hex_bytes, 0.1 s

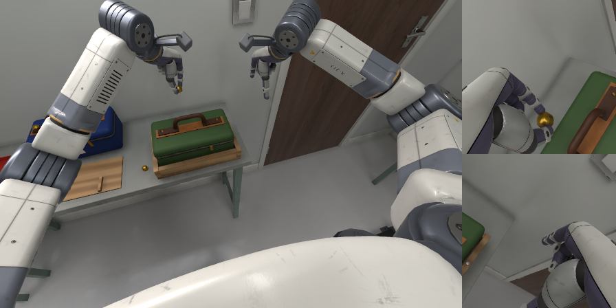R 89 349 529, 0 100 0, -30 0 96, 72, tips 15 -12 123, 16 105 124, 6 44 74, -10 40 66, -22 39 60. L -162 340 506, 0 100 0, -18 0 -98, 8, tips 15 -30 124, 15 -61 125, 6 -45 63, -10 -43 56, -22 -42 51. Base. Camera 633, 0 81 59, 100 0 0

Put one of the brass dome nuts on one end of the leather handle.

80080080080080080040C8008008008008008008008008008008008008008008008DF7AA8C77FE80287DFFF800800800800800800800800800800800800800800800800800800
